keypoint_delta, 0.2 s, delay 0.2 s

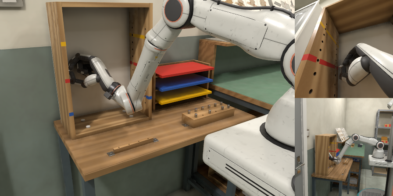R -321 246 979, -98 10 16, -2 -90 44, 0, tips 24 54 154, 26 80 157, 9 62 100, -14 58 89, -30 57 80. Base. Camera 480, 0 35 94, 100 0 0

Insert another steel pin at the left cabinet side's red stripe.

R497501498500499501500499501t500502499i501499499m500500500r500500500l500500500 B500500500
